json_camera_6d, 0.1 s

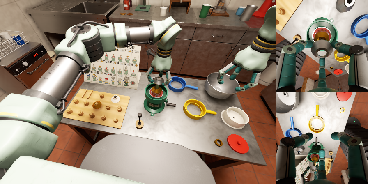R 383 -41 475, 0 64 77, -61 61 -51, 54, tips 0 -35 147, 30 17 147, -30 17 146. L 107 -63 598, 0 64 77, 38 -71 59, 53, tips 0 35 146, 30 -17 146, -30 -17 146. Base. Head 11 50. Camera 1410, 0 -64 -77
{"right": {"position": [0.383, -0.041, 0.475], "rotation": [0.794, 0.470, -0.387, -0.608, 0.612, -0.505], "gripper": 0.054, "thumb": [0.000, -0.035, 0.147], "index": [0.030, 0.017, 0.147], "middle": [-0.030, 0.017, 0.146]}, "left": {"position": [0.107, -0.063, 0.598], "rotation": [-0.924, -0.293, 0.248, 0.383, -0.712, 0.589], "gripper": 0.053, "thumb": [0.000, 0.035, 0.146], "index": [0.030, -0.017, 0.146], "middle": [-0.030, -0.017, 0.146]}, "base": [0.000, 0.000, 0.000], "head": [0.187, 0.874]}

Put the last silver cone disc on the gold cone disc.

{"right": {"position": [0.382, -0.041, 0.475], "rotation": [0.794, 0.469, -0.388, -0.608, 0.613, -0.504], "gripper": 0.054, "thumb": [0.000, -0.035, 0.147], "index": [0.030, 0.017, 0.147], "middle": [-0.030, 0.017, 0.146]}, "left": {"position": [0.106, -0.050, 0.614], "rotation": [-0.924, -0.293, 0.247, 0.383, -0.712, 0.589], "gripper": 0.038, "thumb": [0.000, 0.029, 0.145], "index": [0.023, -0.013, 0.144], "middle": [-0.024, -0.012, 0.144]}, "base": [0.000, 0.000, 0.000], "head": [0.187, 0.874]}
